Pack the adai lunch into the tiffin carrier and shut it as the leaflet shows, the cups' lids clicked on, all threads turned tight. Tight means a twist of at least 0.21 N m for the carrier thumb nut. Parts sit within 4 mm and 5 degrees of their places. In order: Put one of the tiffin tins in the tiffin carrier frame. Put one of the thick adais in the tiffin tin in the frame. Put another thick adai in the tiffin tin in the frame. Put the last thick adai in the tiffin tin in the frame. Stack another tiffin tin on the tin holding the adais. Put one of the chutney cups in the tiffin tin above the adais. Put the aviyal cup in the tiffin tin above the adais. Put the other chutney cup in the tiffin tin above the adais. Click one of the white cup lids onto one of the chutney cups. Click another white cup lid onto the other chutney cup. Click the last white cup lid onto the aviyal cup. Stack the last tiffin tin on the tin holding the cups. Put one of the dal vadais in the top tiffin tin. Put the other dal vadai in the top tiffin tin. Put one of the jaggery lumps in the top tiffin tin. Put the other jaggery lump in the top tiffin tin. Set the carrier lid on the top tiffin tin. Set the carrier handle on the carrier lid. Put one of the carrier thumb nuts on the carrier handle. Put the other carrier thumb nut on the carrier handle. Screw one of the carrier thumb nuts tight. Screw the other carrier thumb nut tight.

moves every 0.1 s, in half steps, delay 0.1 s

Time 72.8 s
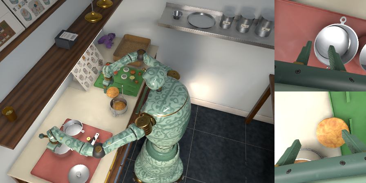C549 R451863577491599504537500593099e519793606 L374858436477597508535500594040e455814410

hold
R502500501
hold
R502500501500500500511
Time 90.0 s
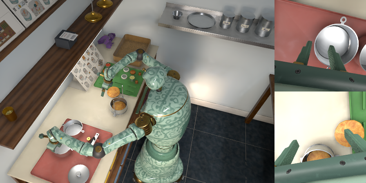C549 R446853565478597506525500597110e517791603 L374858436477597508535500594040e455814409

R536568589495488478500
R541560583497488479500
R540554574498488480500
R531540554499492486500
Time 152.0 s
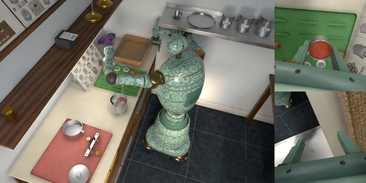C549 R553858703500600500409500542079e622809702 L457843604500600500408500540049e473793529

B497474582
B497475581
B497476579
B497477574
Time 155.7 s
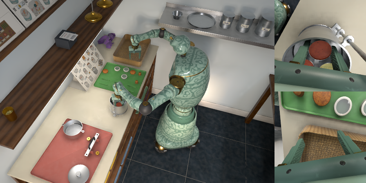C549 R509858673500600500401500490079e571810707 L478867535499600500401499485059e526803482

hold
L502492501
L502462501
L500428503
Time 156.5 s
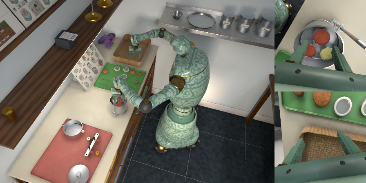C549 R509858672500600500401500490079e571809707 L478850539499600500401499485060e525797483

L507502602
L510522604
L510532604
L509536603
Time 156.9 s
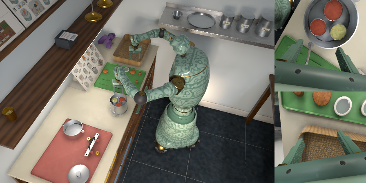C549 R509858672500600500401500490079e571810708 L480849561500600499401500485079e514792501

L509538603
L510538601
L510536601
L509538603
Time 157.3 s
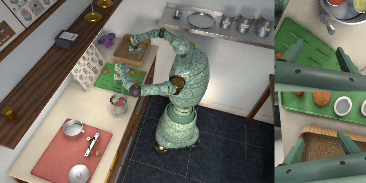C549 R509858673500600500401500490079e571810708 L481856580500600499401500485079e508794514

L507538602
L509538603
L510536601
L510536601503502503500e505522598
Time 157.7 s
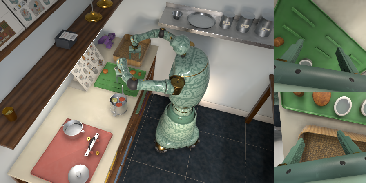C549 R509858673500600500401500490079e571810708 L483865605501600499401501485079e505800540

L509536603
L508536600
L508534592
L506528578
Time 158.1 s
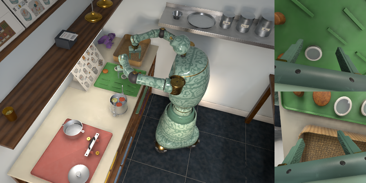C549 R509858673500600500401500490079e571809707 L485873626501600500401501486079e509806561

L504516545
L502506517
hold
hold
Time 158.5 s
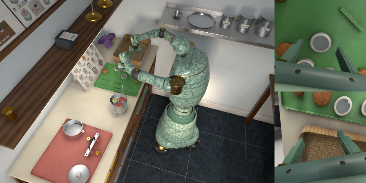C549 R509858672500600500401500490079e571809707 L486876634500600500401500486079e512809568

hold
hold
hold
L500500497
hold
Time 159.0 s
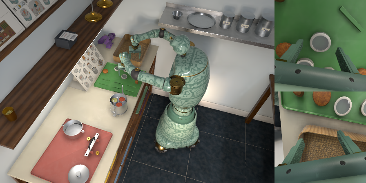C549 R509858673500600500401500490079e571810708 L486876634500600501401500486079e511809567

hold
hold
L502514501500500500494
L500528503
L500532503
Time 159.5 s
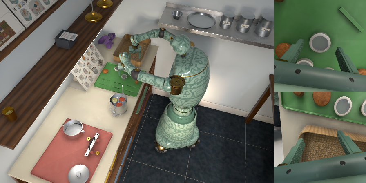C549 R509858673500600500401500490079e571809708 L486877634500600501401500486073e512810567

L502526501
L503518500
L500508500
L500502500
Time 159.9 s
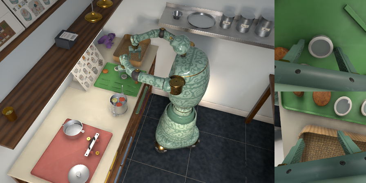C549 R509858673500600500401500490079e571810708 L486883634500600500401500486073e512813569

hold
L501500498499500502460
L501500498500500500460
L500498500500500500460
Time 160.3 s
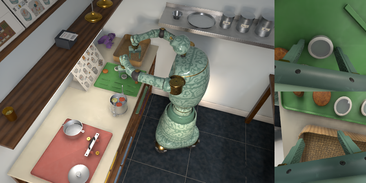C549 R509858673500600500401500490079e571809708 L485884634500600500401500486057e513814569

L500498500500500500490
L501492498500500500490
L501462496500500500490
L497428487
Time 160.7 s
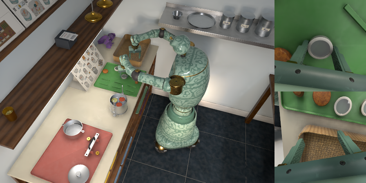C549 R509858673500600500401500490079e571810708 L486883634500600500401500486055e513814569

L491414467e482442462
L484418443e477442443
L477436421e476454426
L472456407
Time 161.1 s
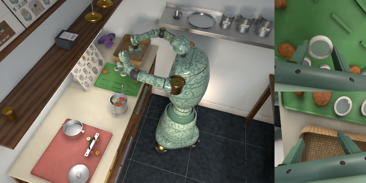C549 R509858673500600500401500490079e571810707 L483866626499600501401499486055e508801556

L472472399
L473478395
L471480393
L470482392
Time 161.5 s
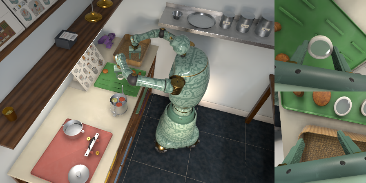C549 R509858673500600500401500490079e571810708 L477860605499600501401499486055e505797536

L468484394498498499500
L470482395
L471482393
L473482395498500499500
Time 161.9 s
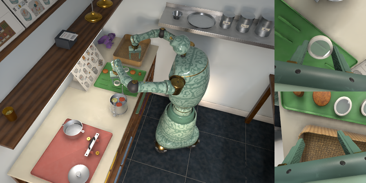C549 R509858673500600500401500490079e571810708 L471857586499600501401499485055e506797522

L473482395
L473482395
L483486395e525498435
L497492397e532494433
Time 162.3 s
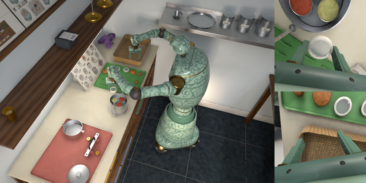C549 R509858672500600500401500490079e571810708 L464853561500600500401500486055e512797503

L523500403e541504422
L550508411e550512417
L565520434500498497500e547518427
L564518457e544508443
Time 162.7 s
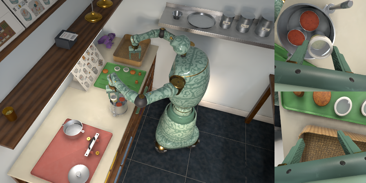C549 R509858672500600500401500490079e571810707 L469853543499600500401499486055e519798490

L543516479e528506466
L518502494e508502491
Le499502502
hold
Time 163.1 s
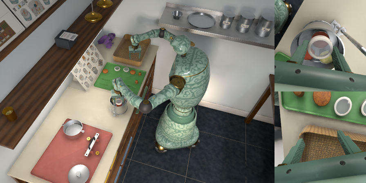C549 R509858672500600500401500490079e571810708 L478856537500600500401500485055e525800482

hold
L504514493
L503528490
L504528493
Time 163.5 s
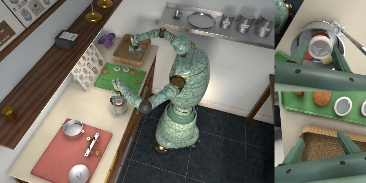C549 R509858672500600500401500489079e571809707 L478857536500600500401500485055e525800482

L503520497
L501512498
L500508500
L500508500
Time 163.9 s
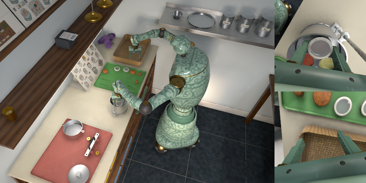C549 R509858672500600500401500490079e571809707 L478862536500600500401500485055e526802482

L502508501
L502512501
L501516498
L501518498
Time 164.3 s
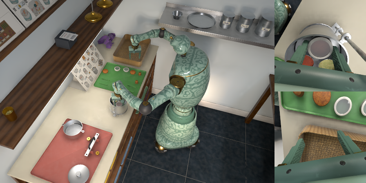C549 R509858672500600500401500490079e571809707 L478864536500600500401500484055e526803482

L501524498
L501524498
L501520498
L501508498
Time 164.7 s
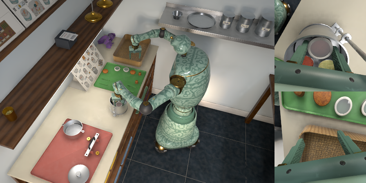C549 R509858672500600500401500489079e571809707 L478864536499600500401499484055e526803482

L501494498
L501476498
L502460501
L502468501
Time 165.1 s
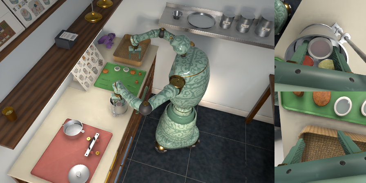C549 R508858672500600500401500490079e571809707 L478863535500600500401500485055e526802482

L502486501
hold
L501498498
hold
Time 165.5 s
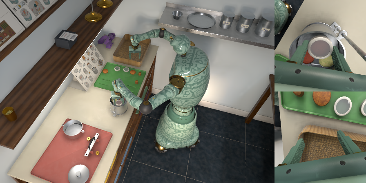C549 R509858672500600500401500490079e571809707 L478859536500600500401500485055e526801482

hold
L500520500
L500536497
L500530497
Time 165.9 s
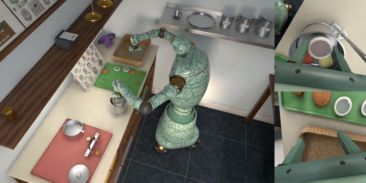C549 R509858672500600500401500490079e571809707 L478860536500600500401500484055e526801482

L501514498499500502510
L503504500499502502509
hold
hold
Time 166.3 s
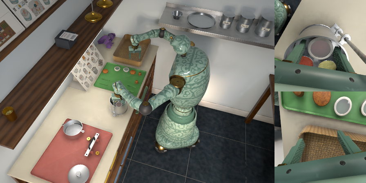C549 R509858672500600500401500490079e571809707 L478864535500600500401500485064e526803482

L500492500
L499464502
L496436505500506500476
L492438509498518499500
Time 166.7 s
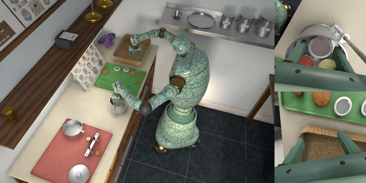C549 R509858672500600500401500490079e571809707 L477862535500600500401500485064e526802482

L486458514497530500500
L478476521496538499500
L474486525496538499500
L473494527494538501500
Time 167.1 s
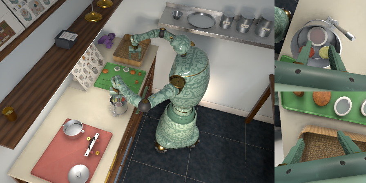C549 R509858672500600500401500490079e571809707 L474852538500600498400500505040e523799485

L473498527496538502500
L474502525496538502500e480496530
L473502524496538502500
L471500526497536503500
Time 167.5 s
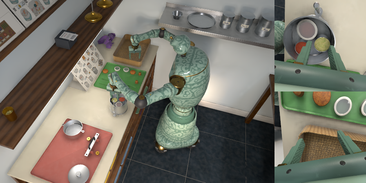C549 R509858672500600500401500490079e571809707 L468852544498600494407500536040e516798495

L473502527497536503500
L473502527497538503500
L473502527496538502500
L472502528497538503500
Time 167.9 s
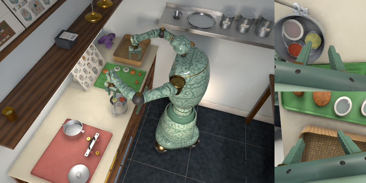C549 R509858672500600500401500490079e571809707 L462852549496600493418500557040e513800500

L472502528496538505500
L471502526496538505500
L471500526497536503500
L472500528499536504500
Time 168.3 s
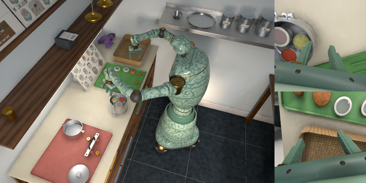C549 R509858672500600500401500490079e571809707 L456853555492599492437501578040e510802507

L472500528499538504500
L472502528499538504500
L472502528499538504500
L473502527499538504500
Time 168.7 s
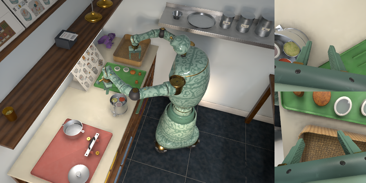C549 R509858672500600500401500490079e571809707 L449853561487599494461500592040e508804514

L473500527499538504500
L472500528501536506500
L472502531501538506500
L473502530501538506500
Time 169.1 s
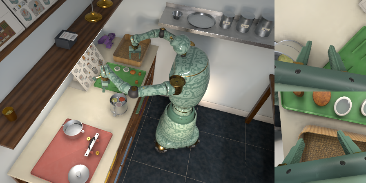C549 R509858672500600500401500490079e571809707 L443854568483599499491500600040e506807522

R497502497 L473502530501538506500
R478522482 L473502527501538506500
R454544465500498500500 L472504528501538506500
R437560454500496500500 L472506528502536504500
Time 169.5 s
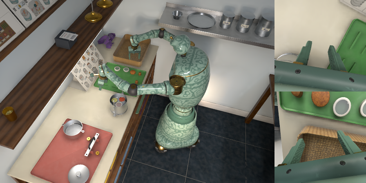C549 R505861670500600500401500489079e567812703 L437854574480598504519500598040e505809530

R431564449 L473506530502538504500
R438560452500496503500 L477510528502538504500
R449550458 L481514523501534506500
R471528476 L490510512500522503500
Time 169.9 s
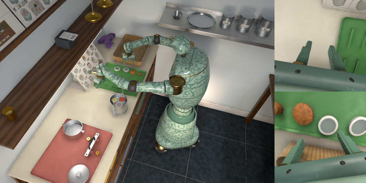C549 R492874660501600500401501487079e557820688 L431857580480597511545500589040e505810539

R489510491
hold
L502498501
hold
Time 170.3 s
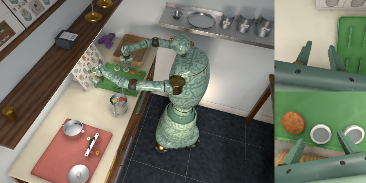C549 R489876658500600500401500486079e556820686 L430858581480597512551500586040e505810541

hold
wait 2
L501498498
L503496500
hold
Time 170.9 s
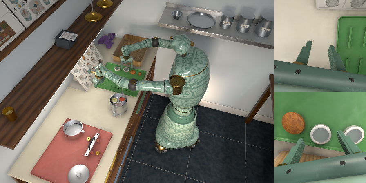C549 R489876658500600500401500486079e556820686 L430858581479597512551500586040e505810541

L501498498
hold
hold
R500514503500500500494
